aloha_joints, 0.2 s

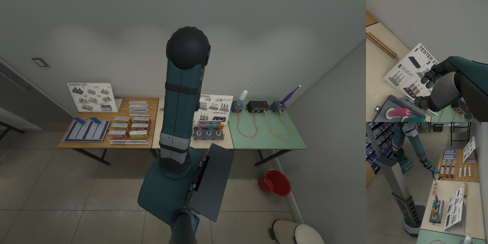R joints 80 21 143 -21 -11, 138 -395 364, -11 -3 -99, 32 -95 0, 30, tips 15 25 125, 24 69 125, 6 69 125. Torso joints 937. Base. Head -64 57. Camera -29 111 1055, 24 -48 -84, -90 -44 0
[1.398, 0.366, 2.497, -0.373, -0.187, 0.31, 0.015, 0.025, 0.125, 0.024, 0.069, 0.125, 0.006, 0.069, 0.125, 0.937, 0.000, 0.000, 0.000, -1.114, 1.002]

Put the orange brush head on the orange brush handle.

[1.282, 0.452, 2.520, -0.479, -0.172, 0.31, 0.015, 0.025, 0.125, 0.024, 0.070, 0.126, 0.006, 0.069, 0.125, 0.937, 0.000, 0.000, 0.000, -1.113, 1.002]
